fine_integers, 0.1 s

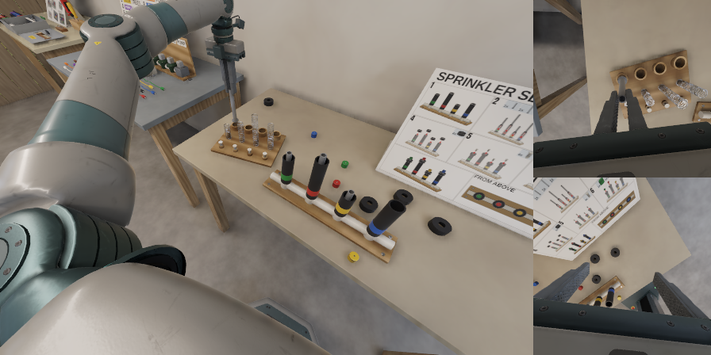R 603 -346 419, 0 0 -100, -83 -55 0, 128. L 727 523 196, 0 0 -100, 0 -100 0, 16. Base. Camera 124 38 569, 56 30 -77, 48 -88 0
60315,-34619,41880,27691,-14831,48,12800,72696,52303,19583,31408,39,-20,1575,0,0,0

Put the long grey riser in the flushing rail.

60310,-34654,41871,27699,-14839,39,12800,71958,50391,25740,31412,30,-64,0,-2,2,1
